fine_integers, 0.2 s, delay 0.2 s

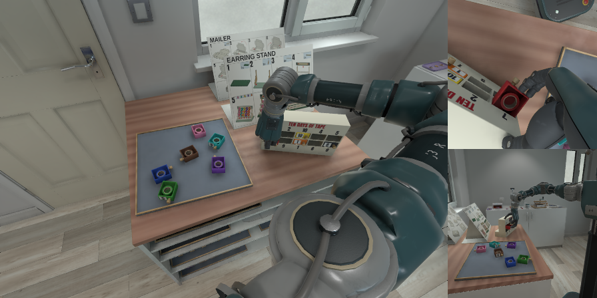R 307 -562 956, 40 -62 -67, -35 57 -74, 71, tips 16 4 124, 24 90 125, 6 90 125, -10 40 66, -21 40 59. Base. Head -50 48. Camera 100 -63 1421, 43 -51 -74, -77 -64 0
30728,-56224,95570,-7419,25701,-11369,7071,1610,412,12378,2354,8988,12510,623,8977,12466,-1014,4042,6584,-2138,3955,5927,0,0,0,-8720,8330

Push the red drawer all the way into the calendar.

30748,-56657,95136,-7375,25516,-11704,5118,1566,2648,12086,2369,8360,12592,665,8470,12516,-1022,3992,6556,-2115,3982,5867,9,-28,-5,-8715,8331
